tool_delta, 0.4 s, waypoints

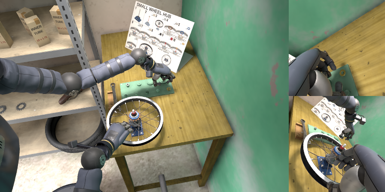R -148 782 434, 13 94 32, 36 -34 87, 40, tips 15 20 124, 21 75 125, 4 74 126, -12 75 122, -27 77 109. L 44 832 749, 4 100 -6, -96 2 -27, 16, tips 17 -25 106, 17 -69 108, 7 -44 74, -10 -41 66, -21 -39 60. Base. Camera 897, -5 77 63, 100 6 0

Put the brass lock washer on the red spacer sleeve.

R500500500500500500501t500499500i500500500m500500500r500499500l500500500 L494473549501500501501t501501501m500500500r500500500l501500499 B500500500
